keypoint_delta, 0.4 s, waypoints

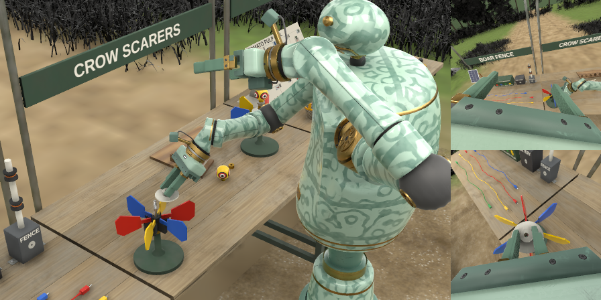R -164 983 1453, -64 72 -28, -40 0 92, 25. L -13 485 1129, -82 32 47, 57 42 71, 110. Base. Camera 1221, 0 51 86, 100 0 0

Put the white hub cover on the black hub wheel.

R467502484490499522510499477 L500500500 B500500500
